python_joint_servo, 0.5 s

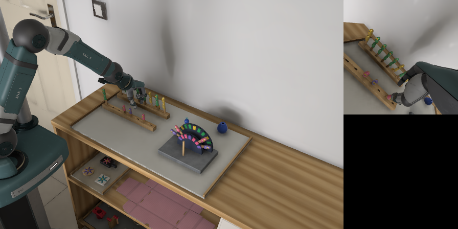R joints -79 27 111 4 -11, 156 559 121, 12 1 -99, 3 100 1, 13, tips 15 27 125, 15 66 125, 6 44 74. Torso joints 596. Base. Camera 1012 -413 1075, -45 64 -62, 82 58 0
arm.servo_j([-1.387, 0.463, 1.942, 0.073, -0.193])
arm.gripper.move(0.013)
arm.move_thumb(0.015, 0.027, 0.125)
arm.move_index(0.015, 0.066, 0.125)
arm.move_middle(0.006, 0.044, 0.074)
torso.move(0.596)
base.move(0.000, 0.000, 0.000)

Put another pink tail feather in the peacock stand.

arm.servo_j([-1.355, 0.593, 1.920, -0.029, -0.234])
arm.move_thumb(0.015, 0.028, 0.124)
base.move(0.000, 0.000, -0.001)
